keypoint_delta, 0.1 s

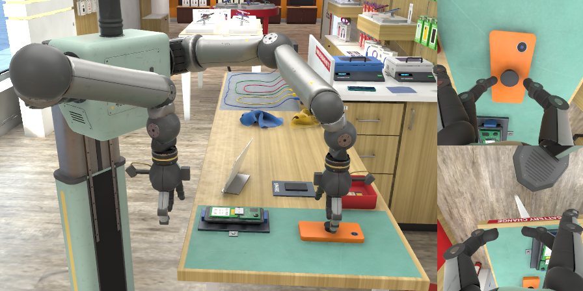R -125 567 968, 0 100 0, 5 0 100, 36, tips 0 -28 129, 23 94 137, 0 26 131, -23 94 137. L 291 607 1016, 0 100 0, -7 0 -100, 46, tips 0 33 145, 23 -103 129, 0 -30 147, -23 -102 129. Base. Camera 651, 0 37 93, 100 0 0

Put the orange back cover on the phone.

R500500500500500496500500505t500500500i500504496m500500500r500504496 L500509502500500496501500505t500500500i500500500m500500500 B500500500
